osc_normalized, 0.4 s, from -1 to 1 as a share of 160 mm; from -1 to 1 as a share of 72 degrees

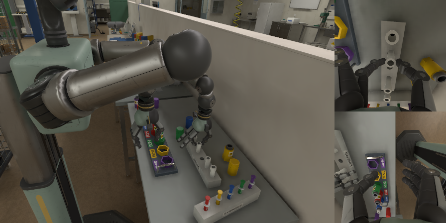R 324 -88 220, 0 0 -100, -100 -7 0, 57, tips 0 -38 145, 23 36 146, 0 37 147, -23 36 146. L 589 -2 97, -5 0 -100, 100 2 -5, 21, tips 0 21 145, 23 -99 132, 0 -17 146, -23 -98 133. Base. Camera 248 -739 721, 20 85 -49, 98 -22 2

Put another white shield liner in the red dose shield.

[0.000, 0.000, 0.000, 0.000, 0.000, 0.000, 0.10, 0.000, 0.000, 0.000, 0.000, 0.000, 0.000, 0.000, 0.000, 0.000, 0.000, 0.000, 0.000, -0.006, -0.001, 0.228, 0.000, 0.000, 0.000, 0.92, 0.000, -0.009, -0.003, 0.000, 0.039, 0.028, 0.000, 0.011, -0.005, 0.000, 0.052, 0.036, 0.000, 0.000, 0.000]
